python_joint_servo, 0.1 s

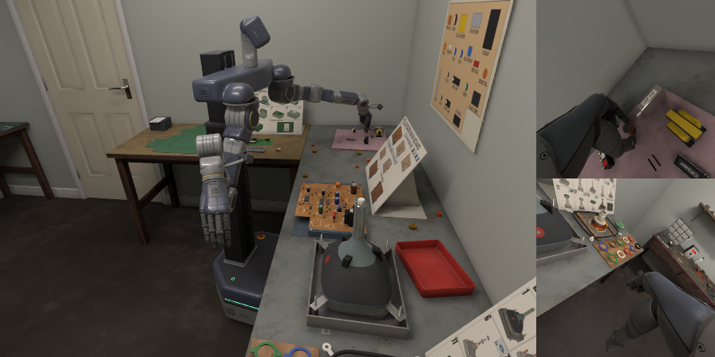R joints 96 37 -18 111 23 -109 -3, 201 -601 919, 0 0 -100, 50 -86 0, 96, tips 15 -12 123, 21 106 124, 4 106 125, -13 107 122, -28 104 102. L joints 70 76 -93 29 56 -51 55, 429 776 771, 0 0 -100, -15 -99 0, 16, tips 15 -25 124, 15 -68 126, 6 -44 74, -10 -40 66, -22 -40 59. Torso joints 497. Base. Camera 607 -1210 1443, -36 81 -46, 93 37 -6
right.servo_j([1.673, 0.652, -0.320, 1.945, 0.401, -1.899, -0.045])
right.gripper.move(0.096)
right.move_thumb(0.015, -0.012, 0.123)
right.move_index(0.021, 0.106, 0.124)
right.move_middle(0.004, 0.106, 0.125)
right.move_ring(-0.013, 0.107, 0.122)
right.move_little(-0.028, 0.104, 0.102)
left.servo_j([1.222, 1.332, -1.628, 0.499, 0.973, -0.888, 0.959])
left.gripper.move(0.016)
left.move_thumb(0.015, -0.025, 0.124)
left.move_index(0.015, -0.068, 0.126)
left.move_middle(0.006, -0.044, 0.074)
left.move_ring(-0.010, -0.040, 0.066)
left.move_little(-0.022, -0.040, 0.059)
torso.move(0.497)
base.move(0.000, 0.000, 0.000)

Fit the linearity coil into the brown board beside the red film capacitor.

left.gripper.move(0.009)
left.move_thumb(0.015, -0.029, 0.124)
left.move_index(0.015, -0.061, 0.125)
left.move_ring(-0.010, -0.041, 0.066)
left.move_little(-0.021, -0.039, 0.059)
